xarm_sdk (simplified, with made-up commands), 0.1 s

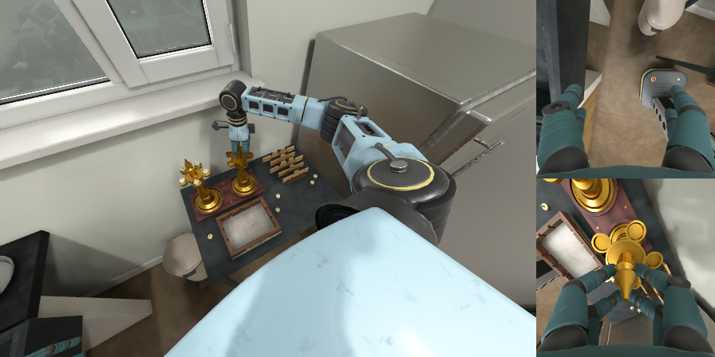R 529 -308 261, 0 1 -100, 70 -71 0, 20, tips 18 -18 131, 19 18 131, -19 6 127, -19 -5 127. L 338 393 210, 0 0 -100, 0 -100 0, 112, tips 19 66 131, 19 -66 131, -19 -66 131, -19 66 131. Base. Head -43 55. Camera 105 -48 764, 42 -39 -82, -68 -73 0
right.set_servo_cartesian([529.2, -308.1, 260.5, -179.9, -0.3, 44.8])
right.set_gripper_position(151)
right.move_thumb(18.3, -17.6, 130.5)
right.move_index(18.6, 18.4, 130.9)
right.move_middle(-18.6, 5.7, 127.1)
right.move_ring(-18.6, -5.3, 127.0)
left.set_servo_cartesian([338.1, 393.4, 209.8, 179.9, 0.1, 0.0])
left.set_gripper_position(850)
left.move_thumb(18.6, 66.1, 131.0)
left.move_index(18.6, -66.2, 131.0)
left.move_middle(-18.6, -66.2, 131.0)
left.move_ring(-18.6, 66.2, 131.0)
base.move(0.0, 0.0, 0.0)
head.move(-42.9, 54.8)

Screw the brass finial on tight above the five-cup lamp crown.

right.set_servo_cartesian([526.0, -303.7, 260.0, -179.8, -0.3, 25.8])
right.set_gripper_position(36)
right.move_thumb(18.4, -0.3, 123.6)
right.move_index(18.6, -7.4, 119.3)
right.move_middle(-18.6, -6.5, 120.9)
right.move_ring(-18.6, 6.6, 120.1)
left.set_servo_cartesian([338.3, 393.4, 209.8, 179.9, 0.1, 0.0])
base.move(0.0, -0.1, 0.0)
